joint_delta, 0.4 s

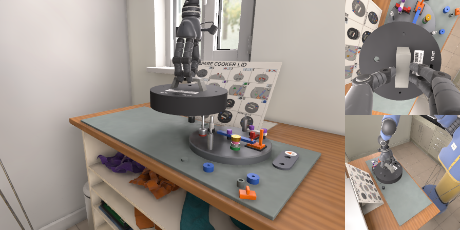R joints 127 21 -127 106 -61 28 -45, 732 -84 211, -4 -2 -100, -82 -58 5, 29, tips 0 -26 176, 15 25 179, -15 26 178. Torso joints 715. Base. Camera 362 -701 278, 43 86 -27, 89 -45 -1

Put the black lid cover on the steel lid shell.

R548523409493537503065485t500520492i500483495m500486495 B500500500
